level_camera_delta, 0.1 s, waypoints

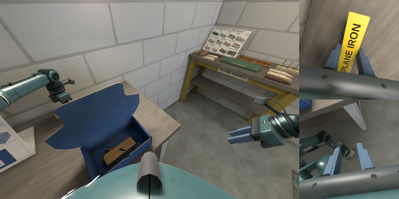R 311 372 193, -49 85 19, 68 24 69, 33. L -478 463 423, -4 100 -6, 85 0 -53, 33. Base. Head 0 43. Camera 1350, 0 68 73, 100 0 0

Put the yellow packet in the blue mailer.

R500500500500500500500 L526445455499499500497 B500500500 E505499
